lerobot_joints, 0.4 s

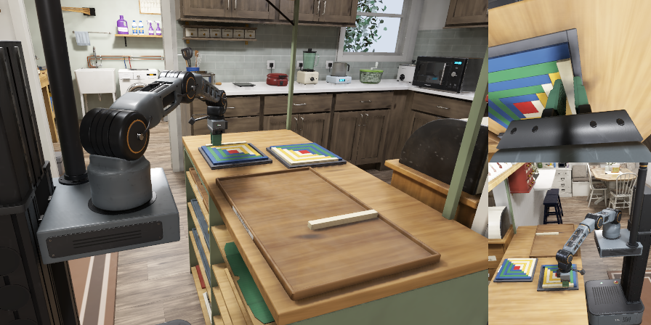R joints -53 70 40 -1 70 55, 453 509 39, -1 0 -100, 2 100 0, 17. Torso joints 512. Base. Camera 103 -757 435, 33 88 -35, 94 -35 2
{"j1.pos": -53.4, "j2.pos": 69.8, "j3.pos": 39.9, "j4.pos": -0.5, "j5.pos": 70.1, "j6.pos": 54.8, "grip.pos": 18, "t1.pos": 511.6, "forward.pos": 0.0, "left.pos": 0.0, "turn_left.pos": 0.0}

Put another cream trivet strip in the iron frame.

{"j1.pos": -53.4, "j2.pos": 70.4, "j3.pos": 39.1, "j4.pos": -0.5, "j5.pos": 70.6, "j6.pos": 54.7, "grip.pos": 34, "t1.pos": 511.5, "forward.pos": -0.1, "left.pos": 0.0, "turn_left.pos": 0.0}
